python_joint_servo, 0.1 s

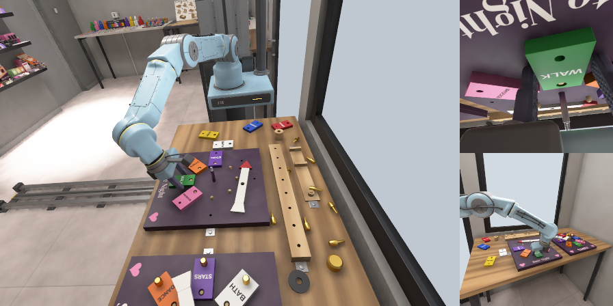R joints 20 72 3 46 -6 82 42, 728 -156 14, 1 35 -94, -100 4 0, 50. Torso joints 511. Base. Camera 1169 35 471, -78 -6 -62, 1 99 -10
arm.servo_j([0.344, 1.259, 0.055, 0.797, -0.099, 1.436, 0.741])
arm.gripper.move(0.050)
torso.move(0.511)
base.move(0.000, 0.000, 0.000)

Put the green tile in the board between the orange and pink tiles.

arm.servo_j([0.344, 1.251, 0.055, 0.800, -0.099, 1.440, 0.741])
arm.gripper.move(0.058)
